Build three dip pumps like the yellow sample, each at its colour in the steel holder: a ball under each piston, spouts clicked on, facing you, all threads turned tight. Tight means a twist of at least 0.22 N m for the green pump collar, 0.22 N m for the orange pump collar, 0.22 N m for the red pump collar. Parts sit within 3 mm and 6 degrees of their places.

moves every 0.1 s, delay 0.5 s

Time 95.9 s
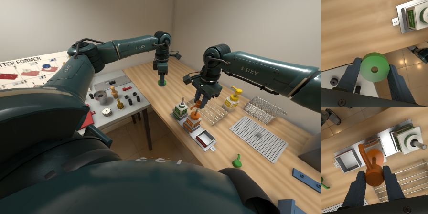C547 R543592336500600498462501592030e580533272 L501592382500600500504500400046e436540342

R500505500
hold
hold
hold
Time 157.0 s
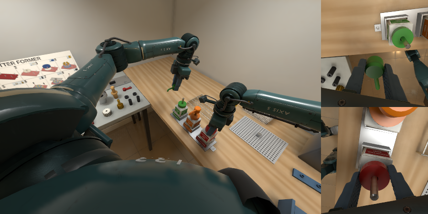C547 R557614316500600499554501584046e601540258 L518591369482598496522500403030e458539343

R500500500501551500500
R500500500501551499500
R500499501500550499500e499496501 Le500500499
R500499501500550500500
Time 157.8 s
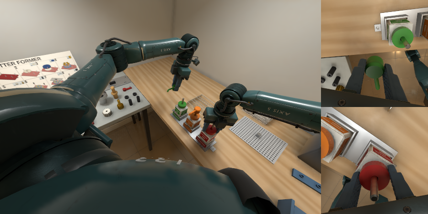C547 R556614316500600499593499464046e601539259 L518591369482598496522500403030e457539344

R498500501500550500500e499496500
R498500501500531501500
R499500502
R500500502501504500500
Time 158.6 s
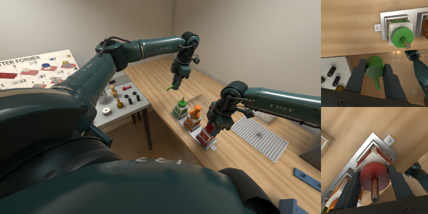C547 R557612315500600499491499400047e601536259 L518589369482598496522500403030e458538344

hold
hold
R500500501500500500511
hold
hold
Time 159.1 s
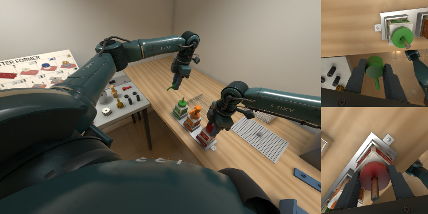C547 R557612315500600499491499400046e601536258 L518589369482598496522500403030e458538343

hold
hold
hold
R500484500500502500500 L507498493
R500467500500502500493 L515496485
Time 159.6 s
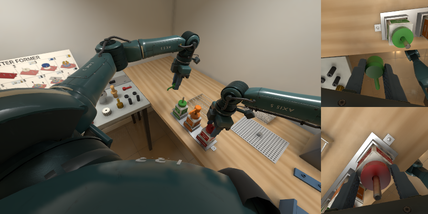C547 R557612316500600499491499400057e601536258 L518589369482598496522500403030e458538343

R504459495500499500500 L521500479
R509462487499497501500 L523506478
R519477473498495502500 L518511483
R528493460498492502500 L511511489
R533502454498490502500 L505507494
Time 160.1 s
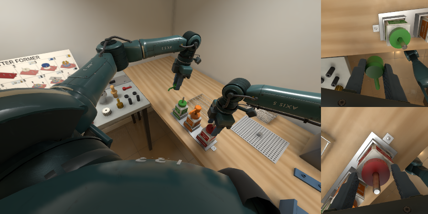C547 R557605316500600499489499401053e601532258 L521589365482598496522500403030e460538343

R534504452497490502500 L501502498500499500500
R535505452497490503500
R535505452497490503500
R534506452497490503500e516503446
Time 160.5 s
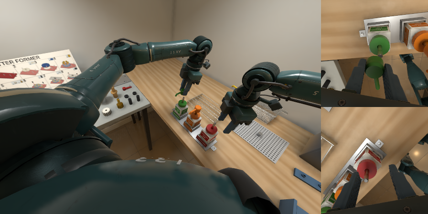C547 R564594305498600497497497400050e610527246 L528592358482598496522500403030e465540343

R534505452497490503500
R534504452497490503500
R535505452497490503500
R535505452498489503500
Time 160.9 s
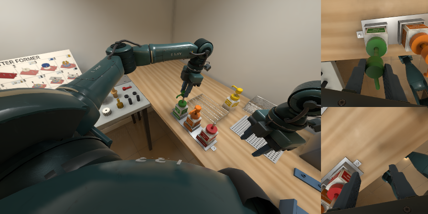C547 R580596284495600493512494401050e621529223 L529593358482598496523500403030e465541343

R534505452498489503500
R534505452498490503500
R534504453498490503500
R535504453498490503500
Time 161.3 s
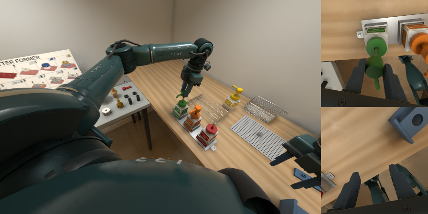C547 R595598262491599489528491404050e625532198 L529593358482598496523500403030e465540343

R535504453498490503500
R535505453498490504500
R535505453498490504500
R536505453498490504500
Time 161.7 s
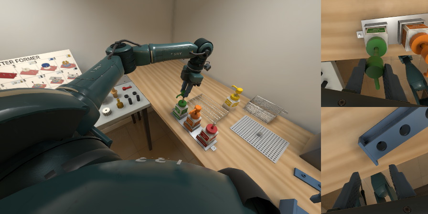C547 R610600240488598485543491410050e620538174 L529593358482598496523500403030e465540343

R535506453499490504500e484507481
R534510454499490503500e487507484
R534515455499490503500e491503489
R533521457499490504500e496502496
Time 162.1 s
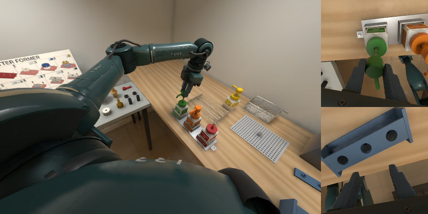C547 R625602219484597480556492418050e612541158 L529593358482598496523500403030e465540343

R531527459499491504500
R529533463499492503500
R526536467499493502500
R521531475500494501500
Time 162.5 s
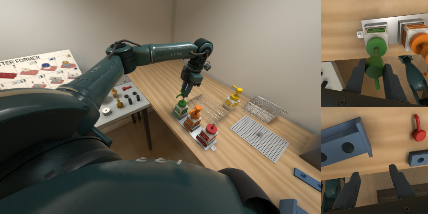C547 R640606198481595476568495427050e606544151 L529593358482598496523500403030e465540343

R514523483500496501500
R507512492
R503504499500499500500
hold
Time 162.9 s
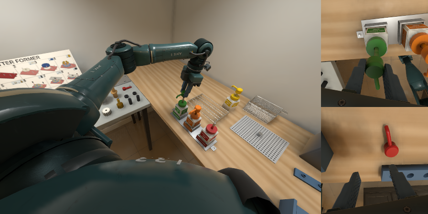C547 R652620181478594472576499435050e608543153 L529593358482598496523500403030e465540343

hold
R500508499 L501504499500502500500
R500516498500501499500 L500508498500503500500
R500518499 L500509499
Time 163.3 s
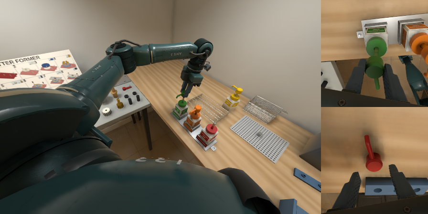C547 R656626176478593472579500438050e610543156 L529593358482598496523500403030e465540343

R500514500 L500508500
R500508500 L500506500
hold
hold
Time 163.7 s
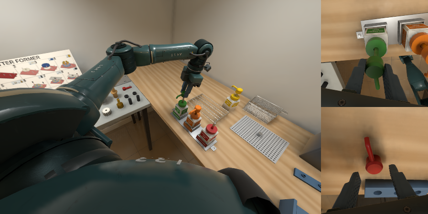C547 R656630175478593471578499438050e611543157 L529594357482598496521500402030e465541343

hold
R500499500500500500472
hold
hold
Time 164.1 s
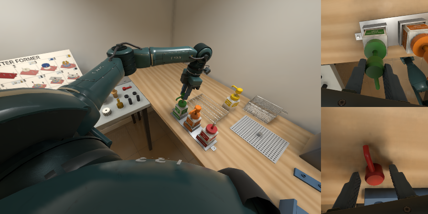C547 R656634175478593472578499438050e612543159 L529597357482598496521500402030e465542343

hold
hold
hold
hold
R500500500500500500492
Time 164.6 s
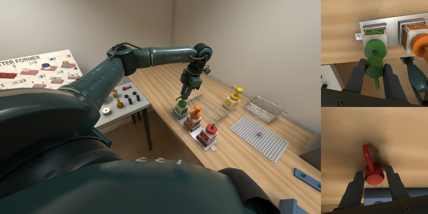C547 R656633175478593472578499438031e612543159 L529597357482598496521500402030e465542343

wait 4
R495487508502495501500 L500507500
R489473516504490501500 L500512500
R483464525505484501500 L499515501
R478462533507480502500 L499518501
R474466540508476502500 L499518501
R471473544508473501500 L499515500
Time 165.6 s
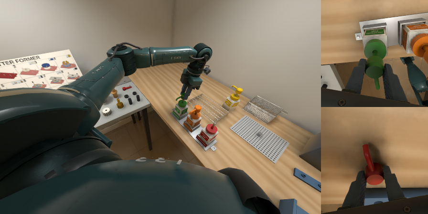C547 R655631176479594472580501440030e611543157 L529597357482598496521500402030e465543343

R468481547508470501500 L499508500
R467487549509469501500 L499503500
R467491550508468500500 L499502501
R466492549508468500500
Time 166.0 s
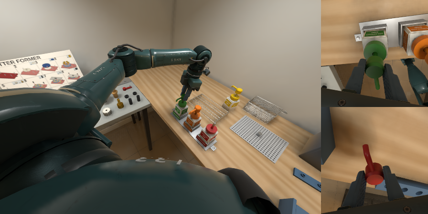C547 R646616191485596477594507466030e605543150 L529599358482598497521501402030e466544343

R466491549507468499500 L499502500
R466491549506468498500 L499502500500500500500
R466492549505468497500
R467492548505469497500
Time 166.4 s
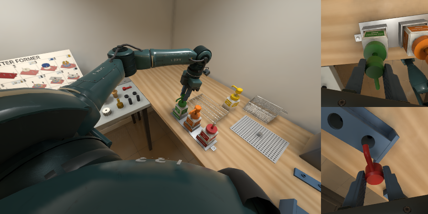C547 R632609211494599484599508514030e607542151 L529599357482598497521500402030e465543343

R468491548504469496500e521491543 Le500501501
R467491548503468495500
R467491549503468494500
R467492548502468494500
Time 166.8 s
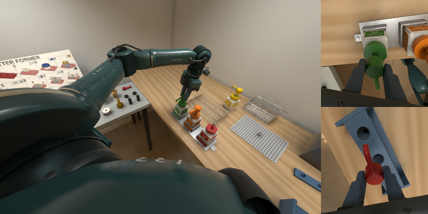C547 R617606233503600492580502560030e615541163 L529599357482598497520500402030e465543343

R468491548501468493500
R468491549501469492500e500485566
R467491549500469492500
R468491548499469491500
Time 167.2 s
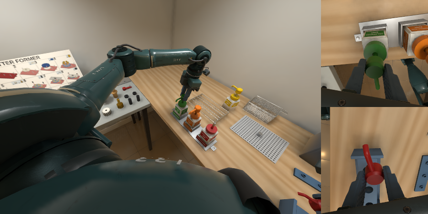C547 R603602255512599501543494590030e623537185 L529599357482598497520500402030e465543343

R467491548498469491500
R469491546498471491500
R475492538498477492500
R482495526499484494500
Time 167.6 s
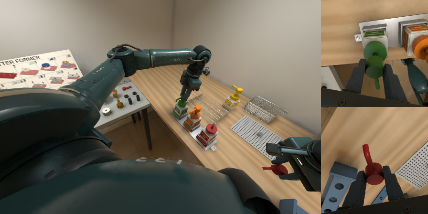C547 R588597276521597509495492600030e624531214 L529598357482598497520500402030e465543343

R491497513500491497500
R498499504500497499500
hold
hold
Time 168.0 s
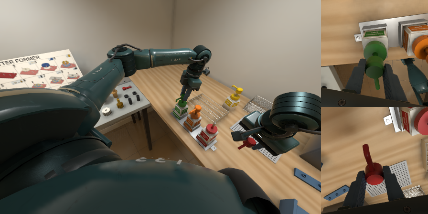C547 R575594296528595516453499588030e615527238 L529598357482598496520500402030e465543343

L500500500
hold
hold
hold
L500500500500500500516
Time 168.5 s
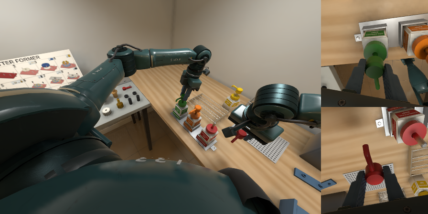C547 R573593299530594518447500584030e613526241 L529598357482598496520500402030e465543343

hold
hold
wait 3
R490492510 L498488501
R479485520e483489524 L494476503500500500540e494485502
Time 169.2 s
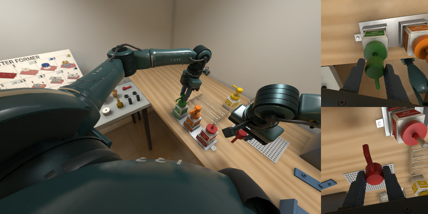C547 R573593299529594518447500585030e613526241 L529598357482598496520500402043e465543343

R469489529 L482471508500500500540
R466499532 L472474512500500500539
R472509526 L464478515e470486502
R482513517 L463480516e468484500
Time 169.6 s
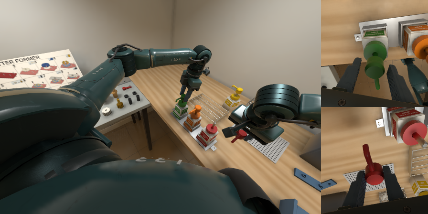C547 R571592301529594518447500585030e612526243 L528596357482598496521500402046e465542343

R492510507 L469485513e472488498
L478491509
L489495505
R500500500
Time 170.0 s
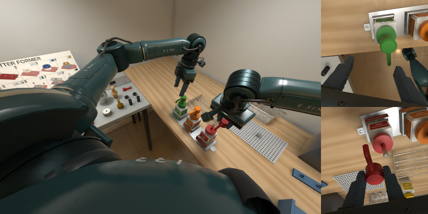C547 R558593313530594517447501585030e600527257 L518587362482598497521500402078e455538343

hold
hold
R502503502
R504506503500499500500
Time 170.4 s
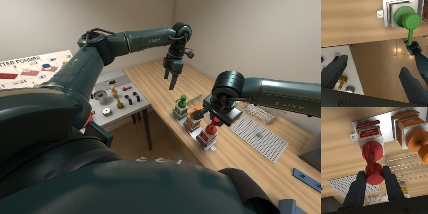C547 R556595315529594518447500585030e598528259 L507582367482598496521500402090e447533343

R503508502
R501508501
R500505500
hold
hold
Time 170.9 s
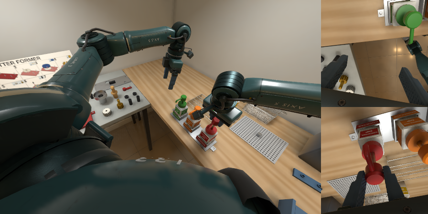C547 R557596316529594518446501584030e598529260 L507582367482598496521500402090e447533343

hold
R500507500
R500513500
R500515500
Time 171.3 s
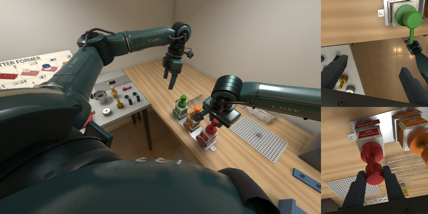C547 R557598316529594519446500584030e599530260 L507582367482598497521500402090e447533343

R501517499
R501514500
R501513499
R501508499
